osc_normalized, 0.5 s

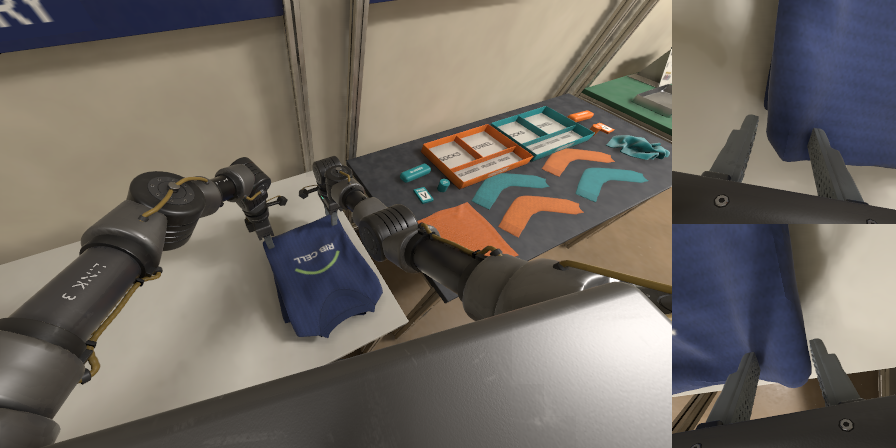R 645 -132 899, -9 -1 -100, 98 17 -9, 46. L 603 97 900, -8 -2 -100, -98 -18 8, 46. Base. Head -14 54. Camera 121 -18 1604, 56 -14 -81, -25 -97 0

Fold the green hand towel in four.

[0.149, 0.027, 0.003, 0.031, -0.198, 0.000, 0.16, 0.149, 0.026, 0.006, 0.038, -0.203, 0.000, 0.16, 0.000, 0.000, 0.000, 0.000, 0.000]
